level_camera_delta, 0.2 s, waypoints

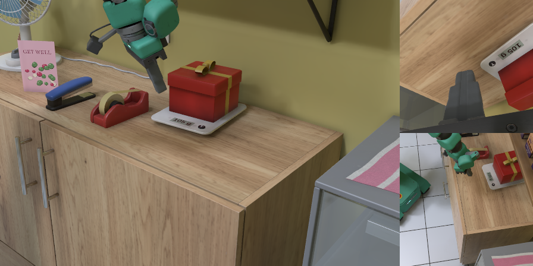R -72 338 946, 33 92 19, -44 -3 90, 0. Camera 1296, 1 42 91, 100 -3 0

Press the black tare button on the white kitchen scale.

R523522544504493490500
